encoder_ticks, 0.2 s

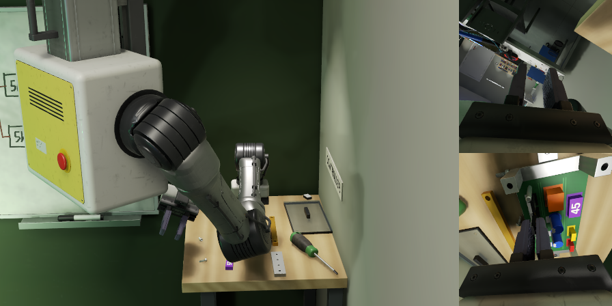R joints 33 -7 -48 79 21 -107 -3, 469 77 57, -1 0 -100, -81 58 1, 7. L joints 22 33 -58 124 88 -90 -45, 207 47 116, -65 -45 -61, 73 -58 -36, 27. Torso joints 457. Base. Camera -624 -1296 884, 56 75 -34, 80 -61 -2
2425,1968,1504,2948,2286,836,2009,7,2299,2419,1386,3458,3045,1028,1542,27,457,0,0,2048

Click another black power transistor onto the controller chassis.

2423,1968,1499,2934,2279,853,2009,0,2299,2419,1386,3458,3045,1028,1541,27,457,0,0,2048
